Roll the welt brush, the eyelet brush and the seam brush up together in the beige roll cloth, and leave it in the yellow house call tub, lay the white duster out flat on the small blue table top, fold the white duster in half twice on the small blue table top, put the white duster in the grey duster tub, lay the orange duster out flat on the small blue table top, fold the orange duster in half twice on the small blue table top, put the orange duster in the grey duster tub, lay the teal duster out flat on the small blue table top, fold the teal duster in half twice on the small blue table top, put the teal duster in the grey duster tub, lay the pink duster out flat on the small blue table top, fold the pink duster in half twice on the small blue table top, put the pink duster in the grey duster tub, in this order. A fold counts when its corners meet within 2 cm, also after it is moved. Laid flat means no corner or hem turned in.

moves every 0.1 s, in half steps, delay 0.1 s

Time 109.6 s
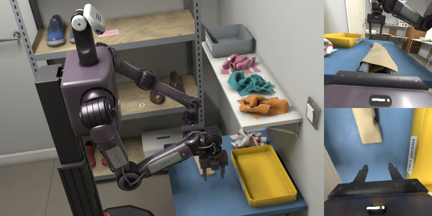C534 R529787536500600500600500509060e444756517 L517794601510501401401500490041e458736662

hold
hold
hold
hold
hold
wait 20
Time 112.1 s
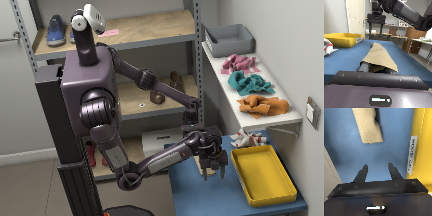C534 R529787536500600500600500509060e444756517 L517794601511501401401500489041e458736662

hold
hold
hold
hold
hold
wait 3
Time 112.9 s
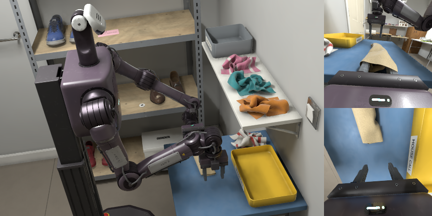C534 R529787536500600500600500509060e444756517 L517794601511500401401500489041e458736662

hold
hold
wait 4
L495494495500504502500
hold
L494494497
